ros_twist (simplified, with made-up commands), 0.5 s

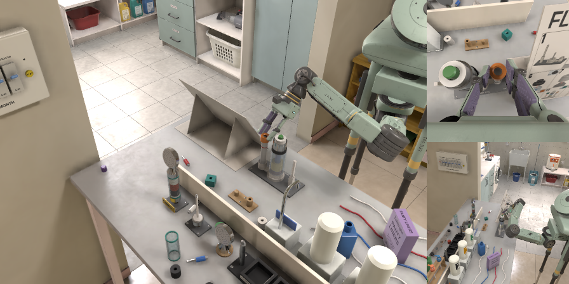R 614 -335 1061, 61 -23 -76, -34 -94 1, 32. Base. Camera 1626 188 1944, -61 -47 -64, -60 80 -1

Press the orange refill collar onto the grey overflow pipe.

twist: {linear: {x: 0.002, y: -0.001, z: -0.017}, angular: {x: 0.00, y: 0.00, z: 0.00}}
gripper: {position: 0.020}
cmd_vel: {linear: {x: 0.000, y: 0.000}, angular: {z: 0.000}}
